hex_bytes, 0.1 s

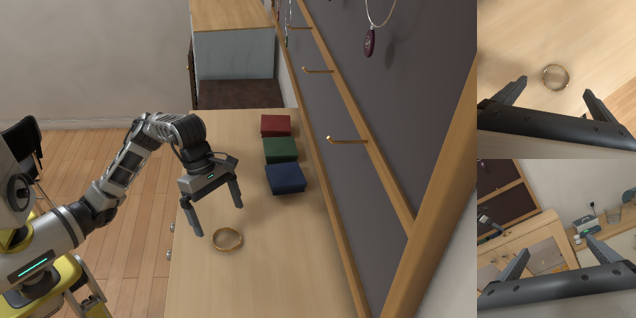R -540 675 240, 99 12 -7, -9 17 -98, 110. L -52 658 638, 28 92 -27, -71 1 -71, 110. Camera 724, -1 61 79, 100 1 0

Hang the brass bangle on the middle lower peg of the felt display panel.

80080080080080080000080780681280080080014F
